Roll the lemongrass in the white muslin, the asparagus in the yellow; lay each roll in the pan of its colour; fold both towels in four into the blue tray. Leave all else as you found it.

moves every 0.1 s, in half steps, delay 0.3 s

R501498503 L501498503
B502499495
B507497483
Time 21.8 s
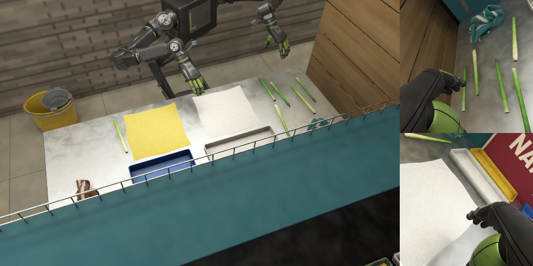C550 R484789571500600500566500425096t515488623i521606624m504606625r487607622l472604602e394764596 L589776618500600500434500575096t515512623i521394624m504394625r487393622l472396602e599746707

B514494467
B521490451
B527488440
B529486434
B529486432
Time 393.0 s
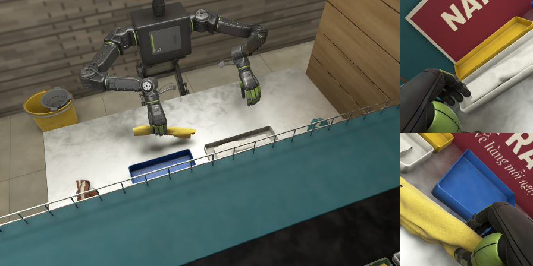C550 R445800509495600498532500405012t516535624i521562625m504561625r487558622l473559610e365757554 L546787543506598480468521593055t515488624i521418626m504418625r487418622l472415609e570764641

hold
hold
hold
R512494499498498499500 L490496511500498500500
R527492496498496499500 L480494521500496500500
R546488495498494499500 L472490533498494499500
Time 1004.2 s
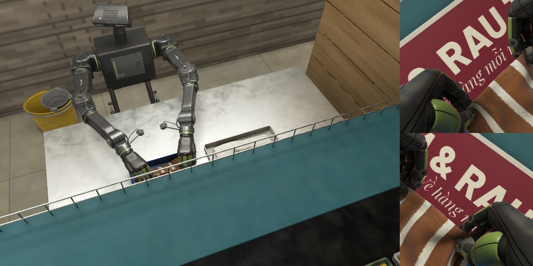C550 R436797439537581455551442436000t522546622i526561627m503556625r487549621l472552609e356778533 L471797451499581441501559581000t516454621i519440625m503442625r487447622l473445610e476773574

R500508500495504497500 L502506488491490500500
R500508500495504497500 L502506488491490500500
R501508498495506497500 L503506490491490500500
R502512496493506496500 L502508492494492499500
R502516496494506495500 L500510496494494499500
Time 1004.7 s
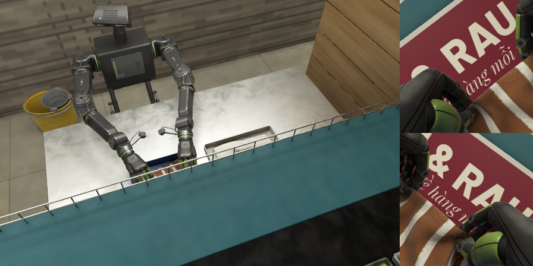C550 R436799437537579450547438437000t522546622i526561627m503556625r487549621l472552609e356779533 L472799446504577437495564577000t516454621i519440625m503442625r487447622l473445610e471775572

R502518496i493476490 L500516500
R501518498498504499500 L500518504498498499500
R501518498 L499520506
R499516497498502499500m501492496 L501520507e486522497
R499514497498502499500 L501516507e484522496
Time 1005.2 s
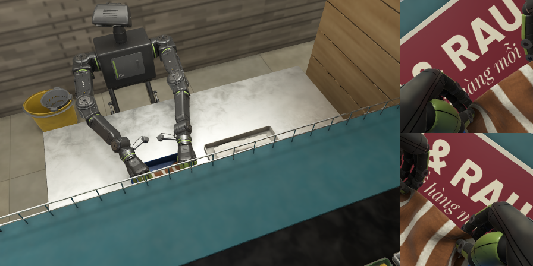C550 R437804435537575445542434438000t519547622i518561627m503553624r487549621l472552609e359783534 L472803443507574433492567574000t516454621i519440625m503442625r487447622l473445610e463781569

R499514497498504499500 L501514507e484520496
R498510499 L501512507e484516496
R499508502 L501508507e486512497
L498502508e492508498
Le498504499
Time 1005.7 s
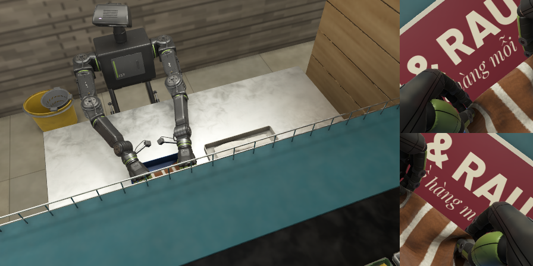C550 R438808433536575444541433438000t520548621i516561626m504552624r487549621l472552609e363785535 L472808443508574433491567574000t516454621i519440625m503442625r487447622l473445610e460784569

hold
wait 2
Rt500522488i503477491m501495497r500501500l500501500 L501496507t503479489i501519493m501508497r500499500l500499500
R497496505t498508496i503484494m500501499r500506501l500505500 Lt501492497i502510497m501503499r500495500l500495500
R498496504t496491502i504495498m500507501r500511501l500509500 L501494507t499508502i501501499m501498500r500492500l499492500
R498494504500502500500t495485503i503498499m500509502r500510500l500507500 L501492507t498515503i500496500m500495500r500490500l500492500
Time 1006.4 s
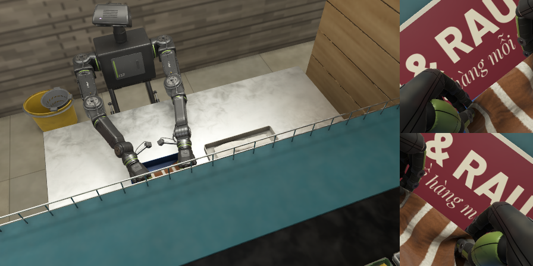C550 R438809433536574444541433438000t520548621i516561626m504552624r487549621l472552609e365786536 L472809443508574433491567574000t516454621i519440625m503442625r487447622l473445610e458786568

R498492504498502499500t494481502i503505499m501511501r500508500l500508500 L500490509t497518503i500494500m500493500r500492500l501493500
R500490504t497487501i502506500m500506500r500505500l500507500e507498504 L498492508t499512501r500495500l500494500e512496502
R500490504499502497500i501507500m500505500r500506500l500508500 L499490506i500496500m500496500r500496500l500495500
R499498506t500496500i500506500m500505500r500506500l500507500 L498498508500500500500t500504500i500496500m500496500r500495500l500495500
R497484505r500505500 L499484506t500502500
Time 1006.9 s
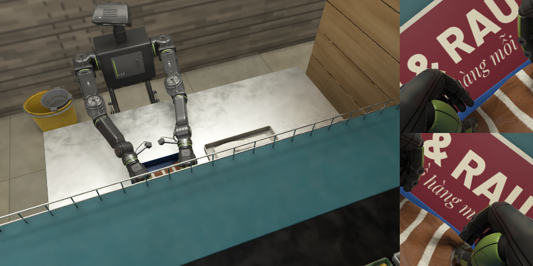C550 R438808432536574443540433438017t515531624i521562625m504563625r487562622l472563609e367785536 L473807443508574433491567574020t515471624i521436625m504436625r487436622l473435610e459785568

R496492507t501497500i500503500m500503500r500504500l500504500 L498492508497500501500t500502500i500497500m500497500r500497500l500497500
R499494506498502499500l500502500e500500500 L499492506e508496502
R499494506t500499500 Lt500501500e511502501
L500502509
hold
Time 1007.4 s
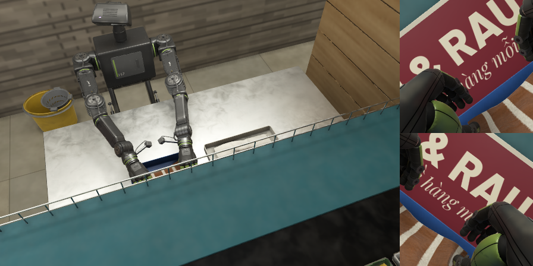C550 R438806432536574443539432437030t515524624i521569625m504569625r487570622l472572609e367784536 L473805443507573432491568573030t515475624i521431625m504431625r487430622l473428610e460784569

hold
hold
hold
hold
hold
hold
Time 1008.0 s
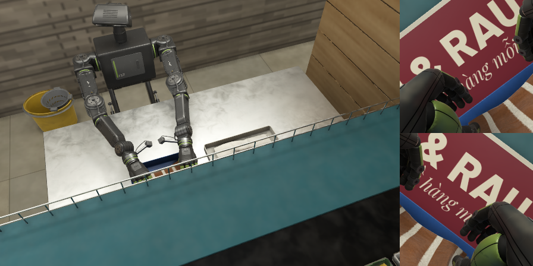C550 R438806432536573442538432438031t515524624i521570625m504569625r487571622l472572609e367785536 L473806443507573432491568573031t515476624i521430625m504430625r487430622l473428610e461783569

R495486509502500501500t500499500i500501500m500501500l500501500 L497486510501500498500t500501500i500499500m500499500r500499500l500499500e520484506
R491472513t500498500i500502500m500502500r500502500l500502500e493492496 L501474516503500499500t500502500i500498500m500498500r500498500l500498500e539470511
R485458517503502504500m500502500e460476486 L503464524504500500500e552456518
R479454523504502505500t500497500i500503500m500503500r500503500l500503500 L504458531506500501500t500504500i500497500m500497500r500497500l500497500e556456522
R467450524508502506500 L509452539508498502500e556452527
R459464526513502509500t500496500i500503500m500504500r500503500l500503500 L517462549515498501500t500504500i500497500m500497500r500497500l500496500
R449470528516502508500 L523470555517498502500
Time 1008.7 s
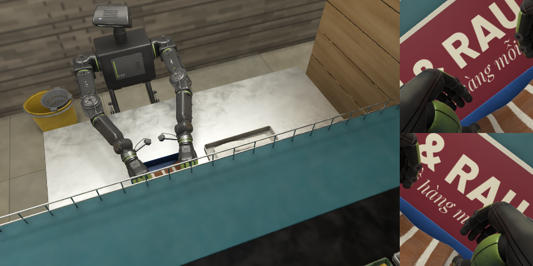C550 R436800433534575443539434436034t515522624i521572625m504571625r487572622l472574609e359780534 L474800446508575434492566575035t515478624i521428625m504428625r487428622l472426610e471775572

R444478529516500508500t500496500i500503500m500503500r500503500l500503500 L526480559519500503500t501503500i500497500m500497500r500497500l500497499
R440482528517500511500m500502500 L526484559521500504500
R443482527517502511500t500497500i500504500m500503500r500504500l500504500 L527484557521498502500t500503500i500496500m500496500r500496500l500497500
R443482527518502509500 L528484555520498501500t500503500
R441482526518502509500t500496500i500504500m500504500r500504500l500504500 L529484556519498503500t500504500i500496500m500496500r500496500l500496500
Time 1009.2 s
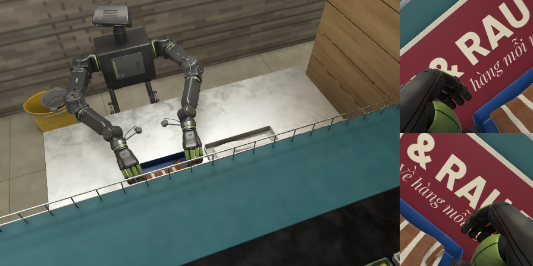C550 R425793439528583451541444428043t515518624i521575625m504576625r487576622l472578609e345773532 L479793457507583444489556582043t515482624i521425625m504424625r487424622l472422609e483765580

R441488523518502509500 L529488556521498504500
R441496521518502509500t500496500i500503500m500504500r500503500l500503500 L533494553521498504500t500504500i500497500m500497500r500497500l500496500
R442506517517500511500 L535506550519500503500
R442512512515500510500t501497500i500503500m500503500r500503500l500503500 L537514546517500502500t500503500i500497500m500497500r500497500l500498500
R447516511514500507500 L537516542517500502500t500502500l500499500
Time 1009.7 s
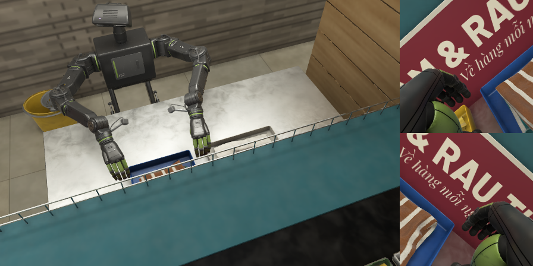C550 R409790446519592465544460420053t515513624i521581625m504581625r487581622l472584609e332767533 L487790472506592460487540591053t515487624i521419625m504419625r487419622l472417609e493758589

R452514511512500506500t500497500i500503500m500502500r500503500l500502500 L532514537514500503500t500502500i500497500m500498500r500497500l500498500
R461512509511500506500 L525512531512500502500t500502500
R471508508509500505500 L519508524509500500500i500499500
R484504505 L511504513504500500500
L503500506
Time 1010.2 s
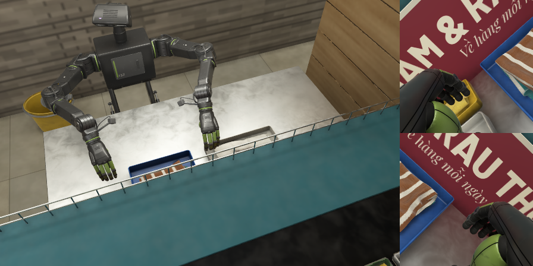C550 R394793449512597478547475415061t515509624i522585625m504585625r487585622l472588609e324767534 L497794484504597475486525596060t515491624i521415625m504416625r487415622l472413609e499758596

R499498502
hold
hold
hold
hold
hold
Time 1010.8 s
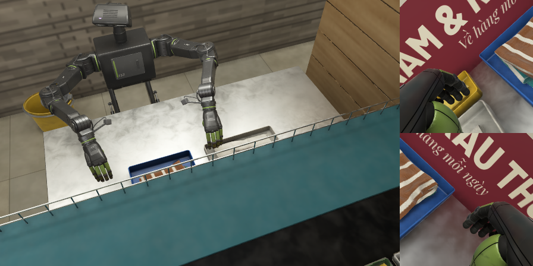C550 R390795450510598482547479414063t515508624i522586625m504585625r487586622l472588609e322767534 L499795487503598479486521597062t515492624i521414625m504415625r487414622l472412609e500759597

R500498500 L498498499
hold
L499498502
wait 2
L492498498498498499500t500502500i500499500m500498500r500499500l500499500
L481500493t500504500i500496500m500495500r500496500l500496499
L471502487497496501500
L468504483496494500500t500505500i500495500m500495500r500495500l501496499
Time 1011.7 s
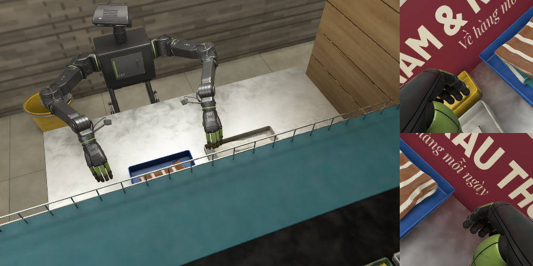C550 R390795450510598482547479414063t515508624i522586625m504585625r487586622l472588609e322767534 L499795487503598479485521597063t515492624i521414625m504415625r487414622l472412609e500759596

L463504481494494499500t500504500i500496500m500496500
L458502476494492499500t500505500i500495500m500495500r500495500l500496498
L458502476494492499500t500505500i500496500m501496500r500496500l499495498
L457504478494492499500t500505500i500495500m501495500r500495500l499494498e468492474
L457504478494492499500t500505500i500495500m500495500r500495500l499494497
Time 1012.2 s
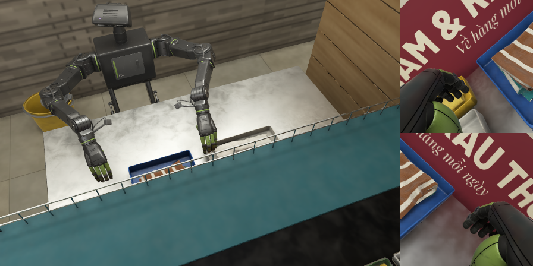C550 R390795450510598482547479414063t515508624i522586625m504585625r487586622l472588609e322767534 L492796482505597476482524595075t515498624i521408626m503408625r487408622l473408608e497758593

L457502478495494497500t500505500i500495500m500495500r500495499l500495498
L458504476495494497500t500504500i500496500m500495500r500495499l500496498
L458506476494492499500t500505499i500496499m500495500r501495500l500496498
L461504480494492499500i500497499m500496500r501496500
L466502482495494497500t501503499i500497499m500496500r500496500l500497499
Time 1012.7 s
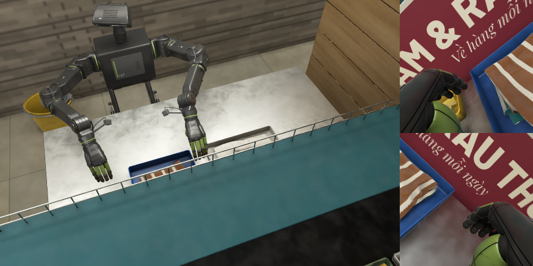C550 R390795450510598482547479414063t515508624i522586625m504585625r487586622l472588609e322767534 L480798475508596471475530592093t515507624i521399625m504400625r487400622l472400604e487756586

L473502486496496498500r500498500
L480502492
L488500496497498501500t500501500
hold
hold
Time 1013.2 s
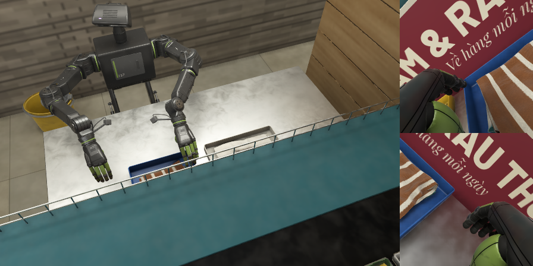C550 R390795450510598482547479414063t515508624i522586625m504585625r487586622l472588609e322767534 L471799469511594468471534590096t515511623i521395625m504394625r488393621l472397603e480757581

hold
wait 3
L503498504
hold
L503498504
hold
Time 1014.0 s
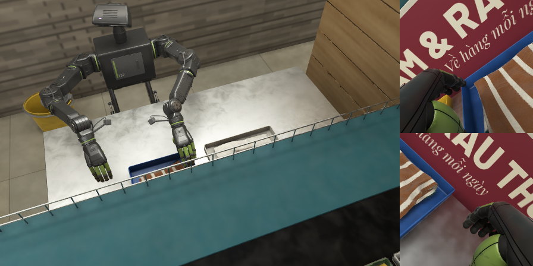C550 R390795450510598482547479414063t515508624i522586625m504585625r487586622l472588609e322767534 L470800468511594467470534589096t515512623i521394624m504394625r488393622l472397603e479757580

hold
L498502504
L495504502
L494508499
L492512498
L490514497501500498500
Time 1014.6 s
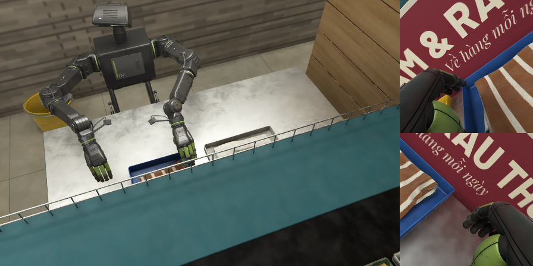C550 R390795450510598482547479414063t515508624i522586625m504585625r487586622l472588609e322767534 L470800468511594467470534589096t515512623i521394624m504394625r488393622l472397603e479757580

L490514497
L496518500
L499520502
L499520502
L499520502
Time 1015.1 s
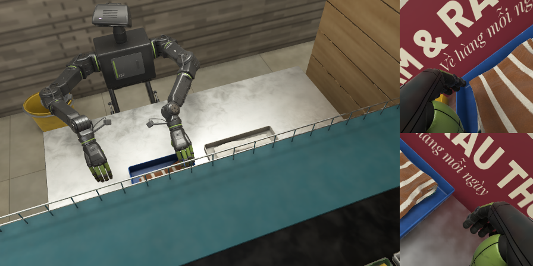C550 R390795450510598482547479414063t515508624i522586625m504585625r487586622l472588609e322767534 L467803467511594468470534589096t515512623i521394624m504394625r488393622l472397603e477759578

L499520502
L501518503
L502516501
L504512497
L505504496
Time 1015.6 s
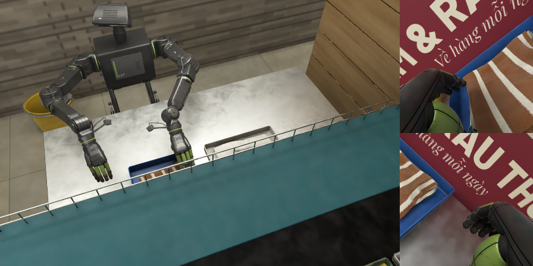C550 R390795450510598482547479414063t515508624i522586625m504585625r487586622l472588609e322767534 L467810467512594468470534589096t515512623i521394624m504394625r488393622l472397603e477762578

L505500494
L505498494
L505498494
L505496494
L504496493
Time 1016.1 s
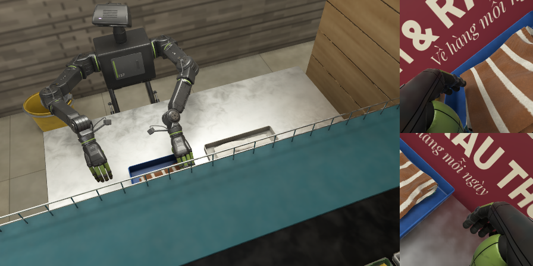C550 R390795450510598482547479414063t515508624i522586625m504585625r487586622l472588609e322767534 L468813465512594468470534589096t515512623i521394624m504394625r488393622l472397603e476764576

L504498493
L505498494
L506498497
L503498499
hold
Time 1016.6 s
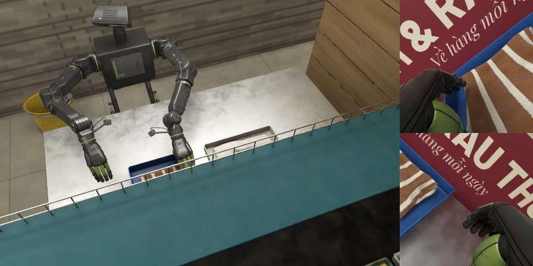C550 R390795450510598482547479414063t515508624i522586625m504585625r487586622l472588609e322767534 L469813462511594468470534589096t515512623i521394624m504394625r488393622l472397603e473767575

hold
hold
R502496505 L499496511
R501494507 L497496519
R499492511 L494492524499500502500
